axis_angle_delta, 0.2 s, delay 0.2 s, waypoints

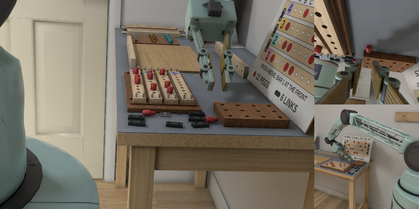R 695 -405 64, -83 3 -56, -3 -100 -1, 24. Camera -285 -147 327, 94 -12 -32, -10 -99 6

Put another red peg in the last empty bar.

position: -0.1 0.0 0.0; rotation: -0.46 0.75 0.47 1.2
